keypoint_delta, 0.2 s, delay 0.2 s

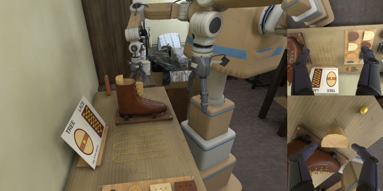R -62 485 981, 1 100 0, 74 -1 68, 86, tips 0 -53 147, 0 50 147. L 167 307 491, 0 100 0, 8 0 -100, 126, tips 0 75 146, 0 -74 147. Base. Camera 642, -2 51 86, 100 5 0

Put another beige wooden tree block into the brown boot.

R500518501496500497503501503t500500499i500503500 L500500500500499501500499501 B500500500
